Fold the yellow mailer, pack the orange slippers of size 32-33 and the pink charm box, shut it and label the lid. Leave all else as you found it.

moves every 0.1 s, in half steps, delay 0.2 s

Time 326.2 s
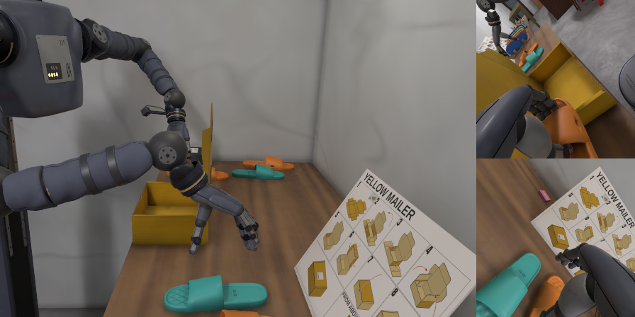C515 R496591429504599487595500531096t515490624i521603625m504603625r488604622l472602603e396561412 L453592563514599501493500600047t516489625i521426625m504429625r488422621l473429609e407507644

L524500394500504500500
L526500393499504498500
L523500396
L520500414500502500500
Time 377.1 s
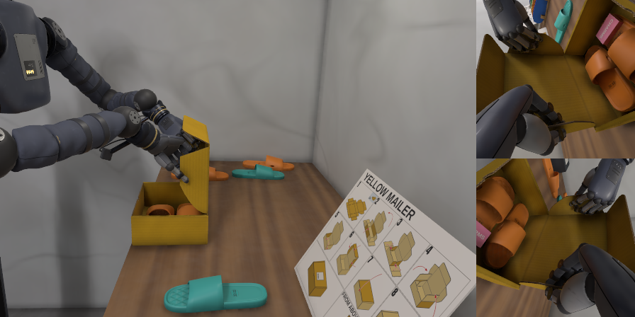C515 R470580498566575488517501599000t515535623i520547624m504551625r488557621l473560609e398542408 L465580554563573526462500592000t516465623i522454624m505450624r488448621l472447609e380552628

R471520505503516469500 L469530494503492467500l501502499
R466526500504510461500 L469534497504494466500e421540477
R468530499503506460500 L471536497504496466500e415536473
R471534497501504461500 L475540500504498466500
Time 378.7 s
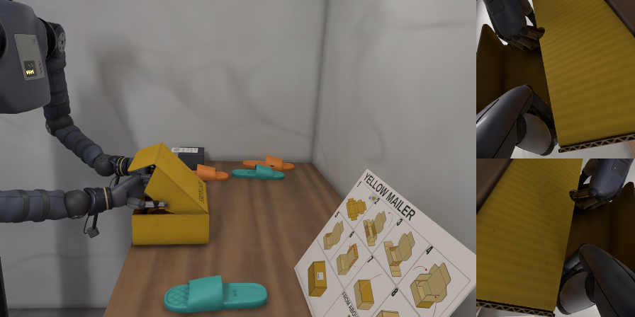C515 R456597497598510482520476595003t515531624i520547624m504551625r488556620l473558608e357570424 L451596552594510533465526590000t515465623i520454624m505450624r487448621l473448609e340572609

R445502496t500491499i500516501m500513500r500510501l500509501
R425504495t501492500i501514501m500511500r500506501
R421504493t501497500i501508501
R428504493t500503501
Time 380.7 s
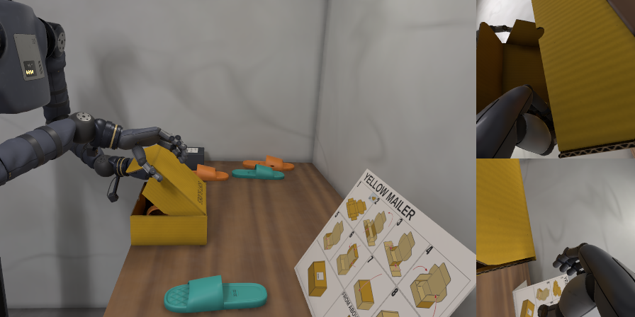C515 R462567485568569476564460566065t515507625i521586625m504587625r488587621l473589609e374555407 L451596552594510534465526590000t515465624i520454624m505450624r487447621l472448610e340572608

R478462580538534536500e556544642
R468478579537536535500e534538643
R455494577537536535500e510530636
R455502568534532529500e495522612
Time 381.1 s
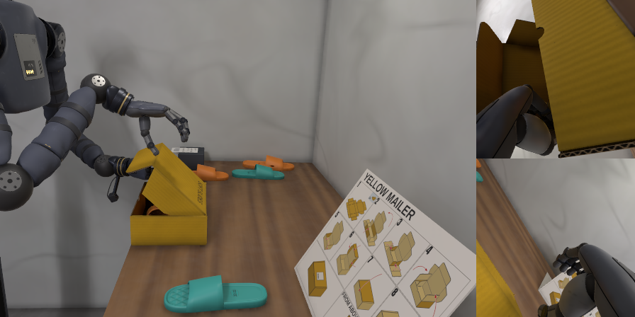C515 R457558502543589486586465536065t515507625i521586625m504587625r488587621l473589609e389567435 L451596552594510534465526590000t515465624i520454624m505450624r487447621l472448610e340572608

R461504553526524522500
R475504534516516516500
hold
R499502503 Lt506475489i499515492m500505497l499502499
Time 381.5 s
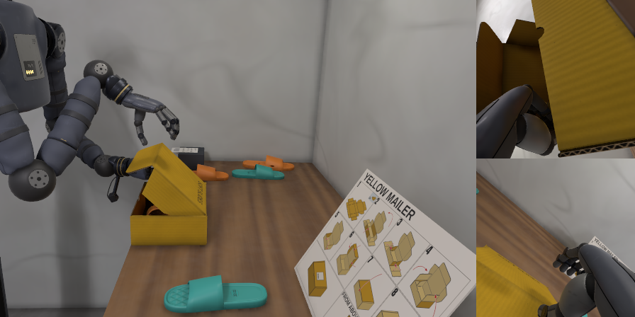C515 R447558517521598501597479508065t515507625i521586625m504587625r488587621l473589609e389572462 L451596552594510534465526590000t515465624i520454624m505450624r487447621l472447610e340572608

hold
hold
R494518497501498502500
R488538495500498504500
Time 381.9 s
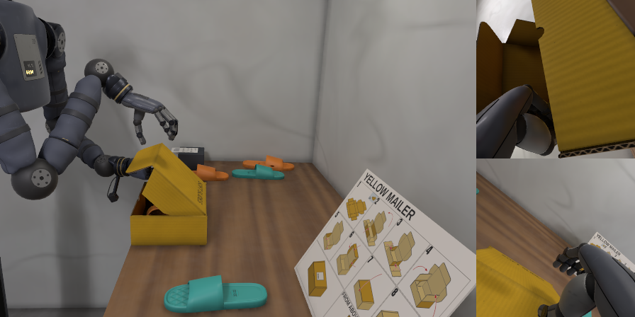C515 R447559517520598501598479507065t515507625i521586625m504587625r488587621l473589609e389573463 L451596552594510534465526590000t515466624i521454624m504450624r487447621l472448609e340572608

R487546493500498504500
R490544494499500507500 Lt504480493i498511495m500504498
R499540498499500510500 L498504505501500502500t501493498i499504498m500501499l500501500
R509532500499500510500 L498504508503502501500t500501500i500499500m500499500r500499500l500499500
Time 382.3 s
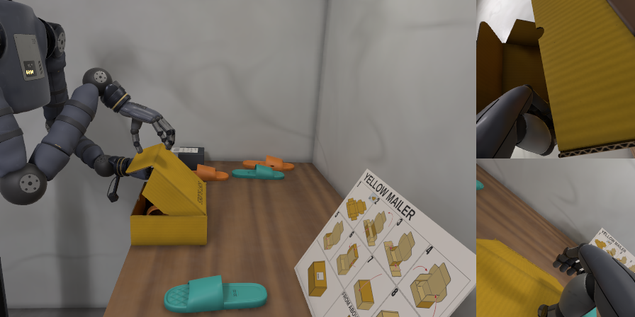C515 R445566516518598502598482508065t515507625i521586625m504587625r488587621l473589609e384574460 L451596552594510534465526590000t515466624i521454624m504450624r487447621l472448609e340572608

R507518501 L496504509503504501500t500502500i500497500m500498500r500498500l500498500
L492502507503502501500t501502499i500496500m500497500r500496500l499496500
R500500500 L476502502t501502499i500495500m500495500r500495500l500496500
L457502496t501509500i500484502m500487501r500491500l500485500
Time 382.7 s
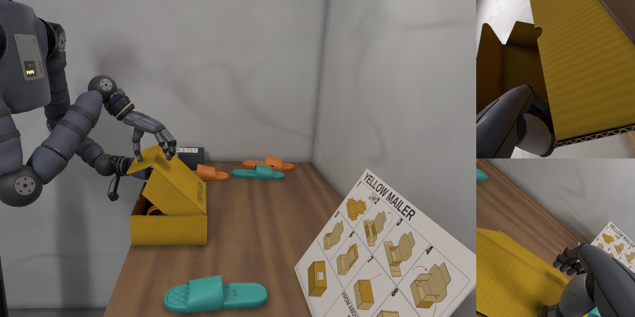C515 R446572516512599501599488508065t515507624i521586625m504587625r488587621l473589609e382575459 L450597553594510532466523591005t514470624i522452624m504448624r487445621l472445609e340571611

L435504494t501509500i500484501m500487501r500490500l500490500
L421504493t500505501i500487501r500492500l501492500
Rt500501500 L424504494t500498500l500496500
L436502499502500499500t500496500m500498500
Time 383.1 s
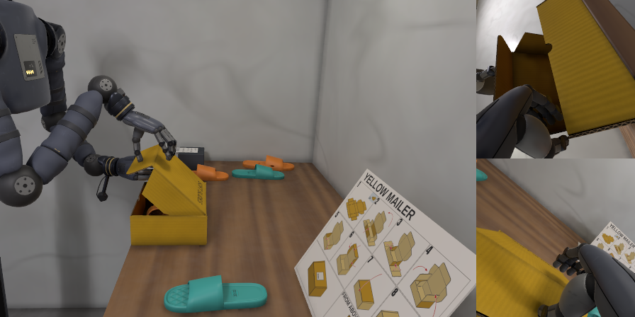C515 R446572516512599501599488508065t515507625i521586625m504587625r488587621l473589609e382575459 L440598552594510532466523591027t515478624i522437625m504435625r487435621l472433609e335569613

L457500526504504503500t500496500
L478496555505506504500
L494490581504506507500
L500488589505506509500
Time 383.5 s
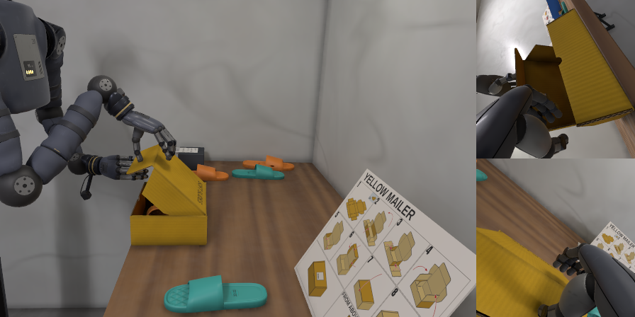C515 R445572516512599501599488508064t515507624i521586625m504587625r488587621l473589609e382575459 L428598556595511530468521592027t515474624i522433625m504433625r487433621l472430609e327564618

L505486572504506507500e506444561
L507486551503504505500e503460539
L505492527
Li499500500
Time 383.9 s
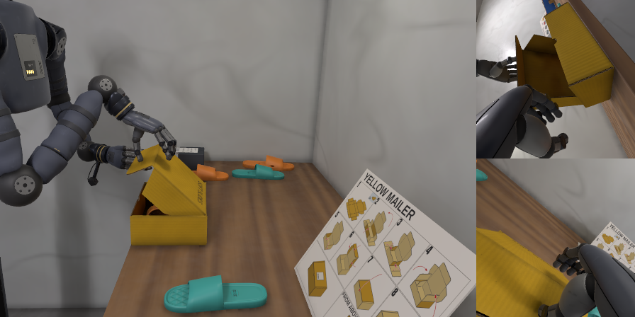C515 R446572516512599501599488508064t515507624i521586625m504587625r488587621l473589609e382575459 L428595572595515526471517594026t515474624i522433625m504433625r487433621l472430609e328552633

hold
hold
R507506501499500514500t500500499l500501500 L510488515503502505500
R514510501496500527500t500501500i500499500r500498500l500499500e533488523 L520476532502504512500
R520514503497498533500t500507500i500496500m500498500e549480519 L526470540502506517500
